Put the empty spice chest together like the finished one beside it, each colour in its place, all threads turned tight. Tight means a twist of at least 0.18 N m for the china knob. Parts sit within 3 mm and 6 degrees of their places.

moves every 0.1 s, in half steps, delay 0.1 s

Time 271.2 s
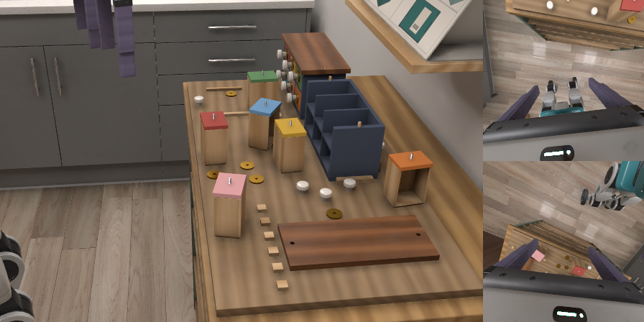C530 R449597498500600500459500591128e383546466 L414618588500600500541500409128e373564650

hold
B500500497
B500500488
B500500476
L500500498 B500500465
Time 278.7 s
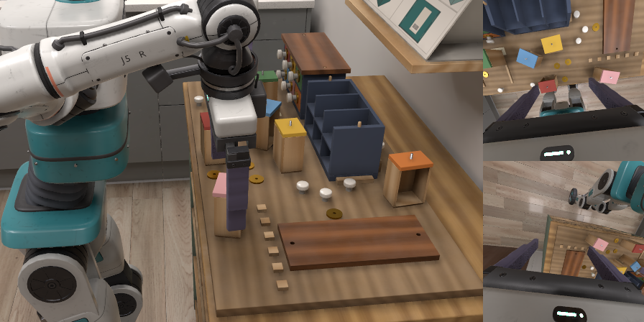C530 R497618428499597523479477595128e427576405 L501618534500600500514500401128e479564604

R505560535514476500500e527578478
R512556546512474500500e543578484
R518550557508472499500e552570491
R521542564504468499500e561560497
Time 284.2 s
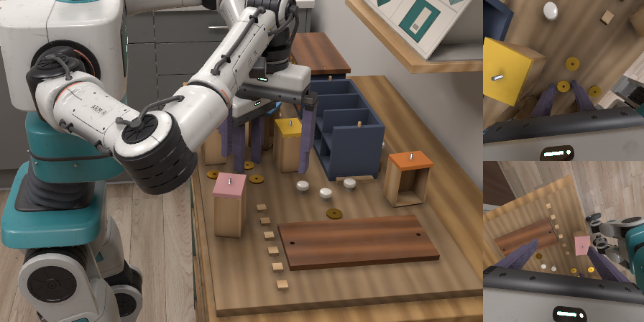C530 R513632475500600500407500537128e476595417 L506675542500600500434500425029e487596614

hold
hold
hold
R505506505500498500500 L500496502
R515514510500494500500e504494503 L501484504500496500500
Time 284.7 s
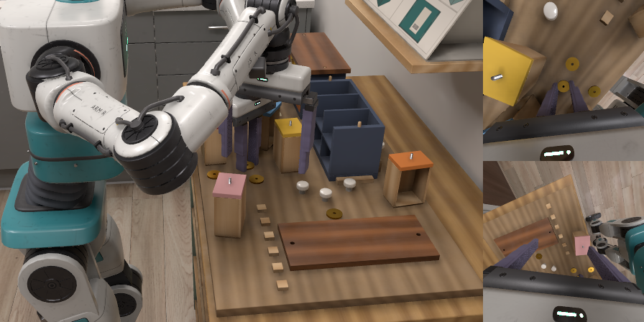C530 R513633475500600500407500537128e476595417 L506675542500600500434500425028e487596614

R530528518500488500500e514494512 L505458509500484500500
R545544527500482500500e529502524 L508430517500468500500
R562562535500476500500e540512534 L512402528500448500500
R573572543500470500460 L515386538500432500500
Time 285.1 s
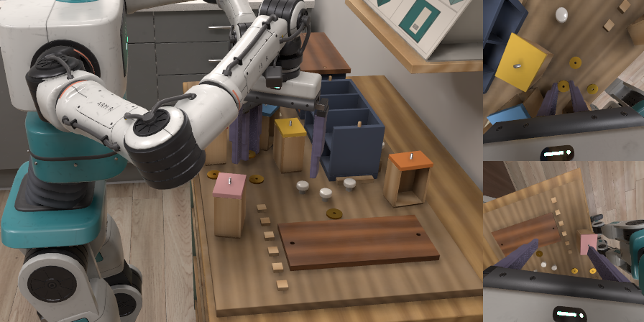C530 R521640480499600500404500527128e482595422 L507664545501600500448500414028e485588618

R578580547500466498460 L516396543500430502500
R582584548500466498460 L518418547500436502500
R578582546500468498460 L522450556500442500500
R571576540500472498460 L525480566500446500500
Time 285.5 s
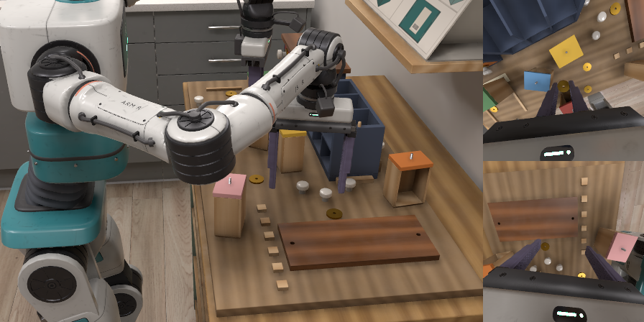C530 R538658490499600500400499502094e493602434 L511643555501600499497500400028e481579625

R556562532500478498460 L525502566500452500500
R541550524501484496480 L522512556502462500500e483500536
R524532514503490496500 L513512534502478500500e489498521
R509516505 L506508515500490500500
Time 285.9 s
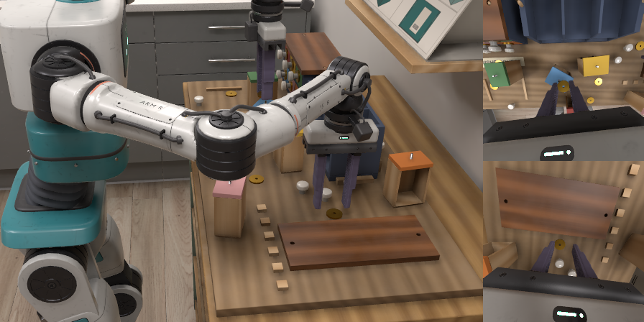C530 R549671497499600500401499486046e498606442 L516643568500600500529500404028e477579633

R504504503
hold
R500500500
hold
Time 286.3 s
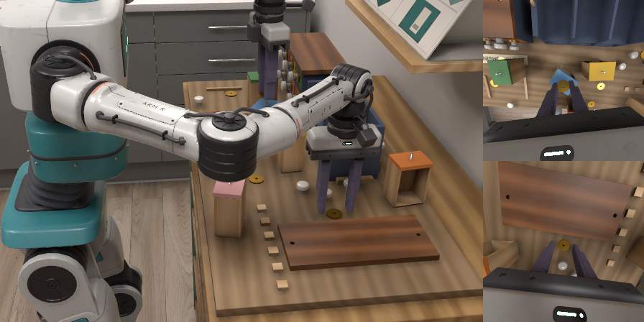C530 R549672497500600500401500486046e498606442 L517644569500600500532500405028e477579633

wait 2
R500502500 L500504500
R500504500 L500508500
R500508500498500500500 L500512500
R500510500 L498516500
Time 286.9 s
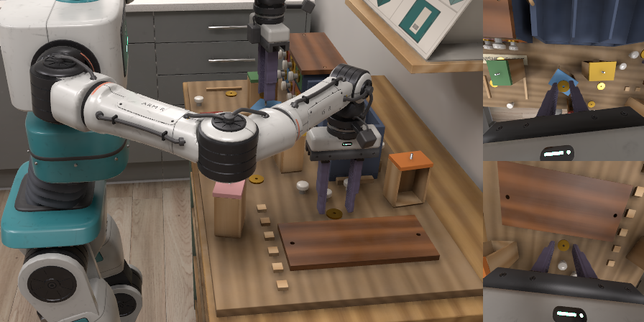C530 R549673497500600500401500486046e498607443 L517645569500600500531500405028e477580633

R500510498 L498520500
R500508498 L500518500
R500506498 L500514500
R500506500 L500510500
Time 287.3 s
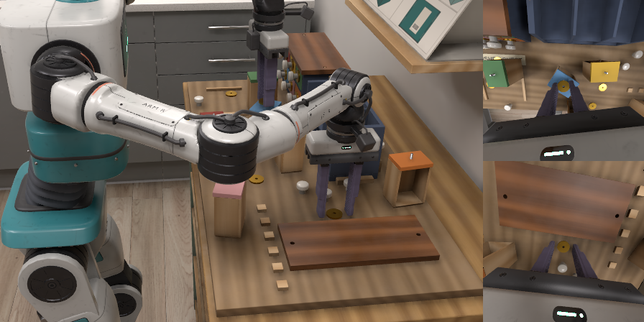C530 R549675497500600500401500486046e498608443 L516649569500600500531500405028e478582633

hold
hold
R500502500500500500460
R500502500500500500460
R500502500500500500460
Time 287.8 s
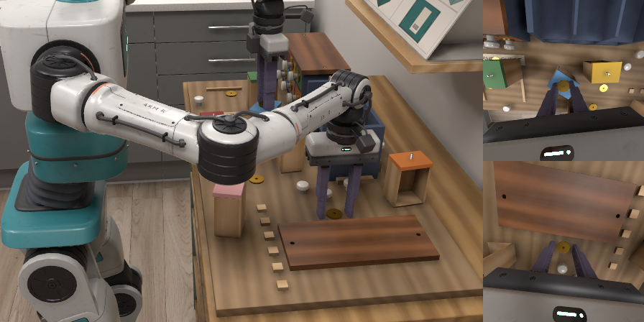C530 R549675497500600500401500486046e498608443 L516650569500600500531500405028e478582633

hold
R500502500500500500490
R500502500500500500490
R500502500500500500490
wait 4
L500500500502500502517
hold
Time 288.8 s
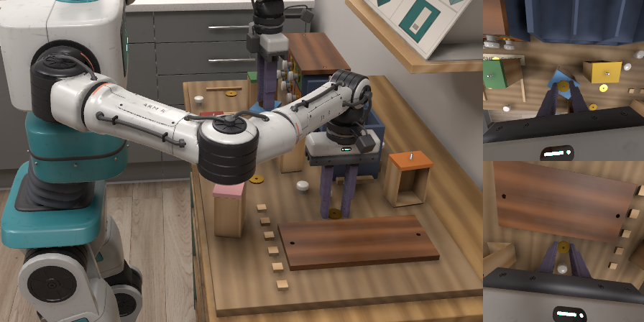C530 R549675497500600500401500486030e498608443 L516650569500600500531500405028e478582633

L502502500500500500500
hold
L500500500
hold
R500500500
R500498500
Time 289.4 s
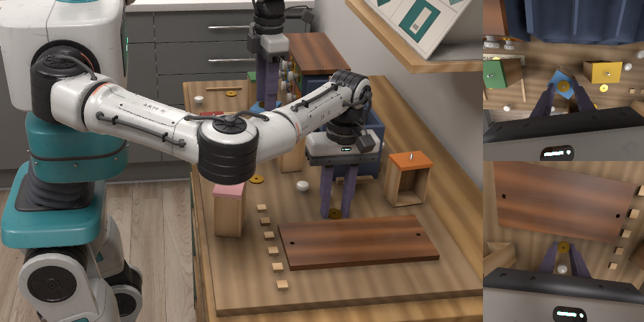C530 R549675497500600500401500486030e498608443 L516650569500600500531500405045e478582633

R498490500
R494480499500498500500
R480466495500494500500e494478485
R461450490500488500500
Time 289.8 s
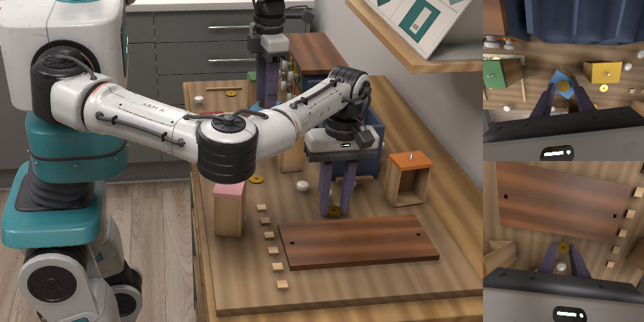C530 R547671497500600500401500484030e497605441 L517650569500600500531500405045e478582633

R435434487500480500500
R410422481500472502500
R392418477500468502500
R384418475499466504500
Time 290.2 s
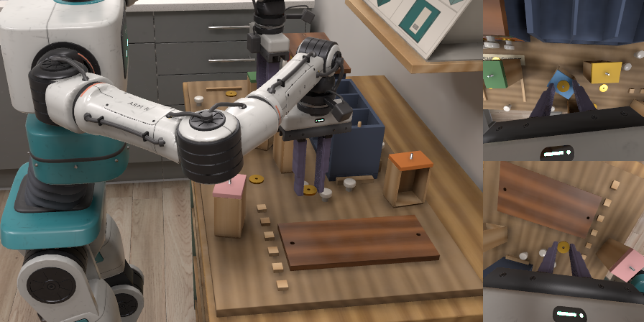C530 R529655493502600500406501465030e489600429 L517650569500600500531500405045e478583633

R383428473499466504500e453472449
R385446473499466504500
R398468477499472504500
R422492483499478504500
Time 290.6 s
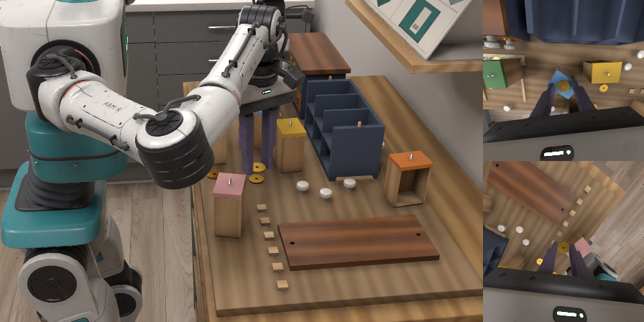C530 R505643487501600500417501444030e479595419 L516650569500600500531500405045e478582633

R449504489500486502500
R475508494500494502500
R492506499
hold
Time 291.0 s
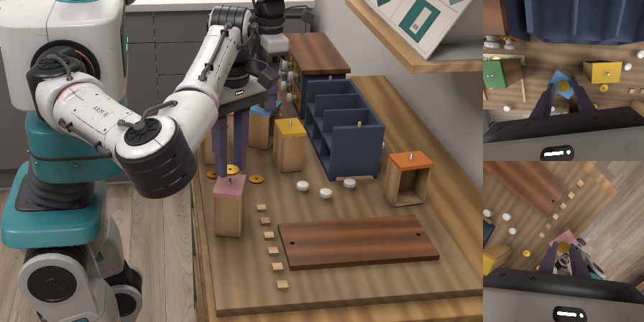C530 R498644485500600499421500438030e476596417 L516650569500600500531500405045e478582633

hold
hold
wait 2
R500504500
R500508500
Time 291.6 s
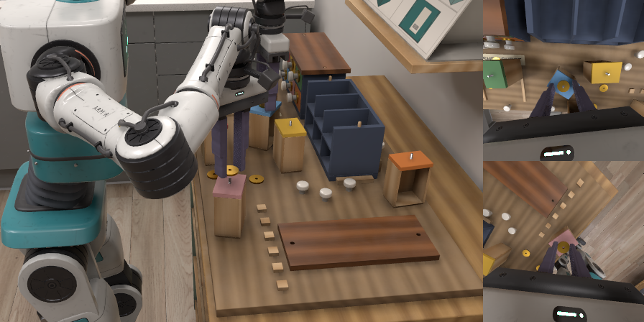C530 R498644485500600499421500438030e476596417 L516650569500600500531500405045e478582633

R500512500
R500516500
R500518500
R500518500
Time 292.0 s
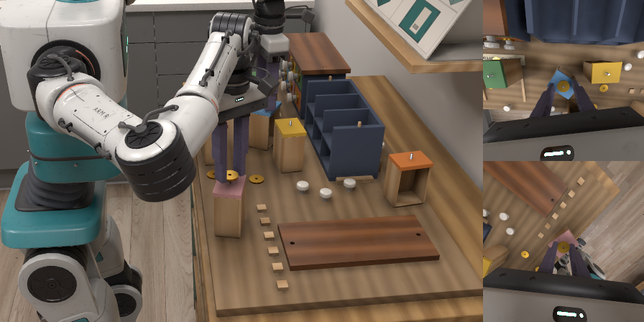C530 R498648485500600499421499438030e476598416 L516650569500600500531500405045e478582633

R500514500
R500510500
hold
hold
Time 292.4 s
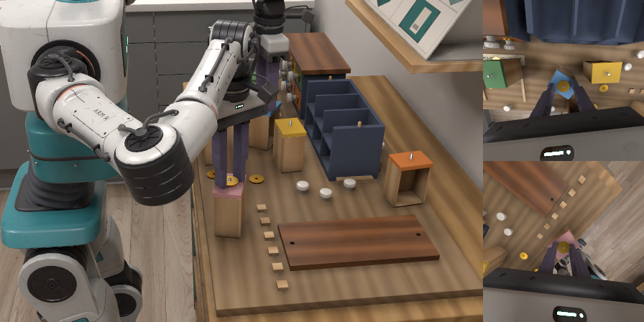C530 R498650485500600500421500438030e475598416 L516650569500600500531500405045e478582633

R500500500
hold
R500500500502500500516
hold
R500500500500500500500
hold
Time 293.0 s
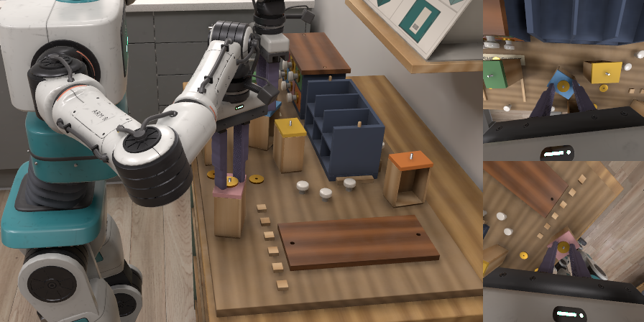C530 R498650485500600500421500438030e475599416 L516650569500600500531500405045e478582633

hold
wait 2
R500498500 L500498500
R500496500 L500494502
R500492500 L499484504500498500500
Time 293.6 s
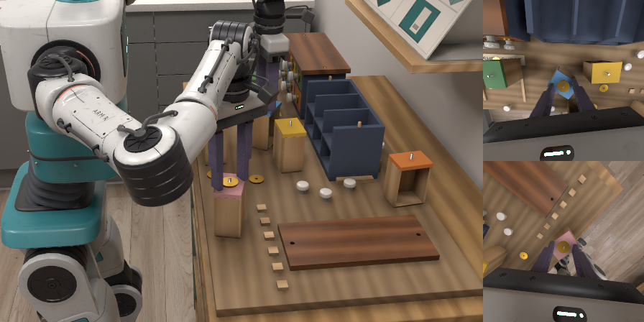C530 R498650485500600500421500438046e475598416 L516650569500600500531500405045e478582633

R500486500 L496474512500494500500
R499484504 L489458533500484500500
R498484512500502500500 L482446558500470500500
R494486527500504500500 L473444587500456500500
